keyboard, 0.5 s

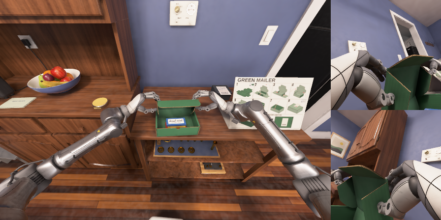R 163 393 491, -85 48 21, -35 -82 45, 32, tips 15 29 134, 25 76 135, 6 78 134, -11 73 132. L -48 393 480, 82 48 30, -30 82 -48, 36, tips 15 -26 134, 24 -77 135, 6 -80 135, -11 -75 131. Base. Camera 1356, 0 67 75, 100 0 0

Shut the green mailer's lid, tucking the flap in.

R> d3 f24 s22 i14 q5 l1 thumb 2 1 0 index 0 2 -1 L> a1 f24 s21 i14 e4 j2 z11 thumb -1 8 0 index 0 -7 0 middle 0 -5 0 ring 0 -11 0
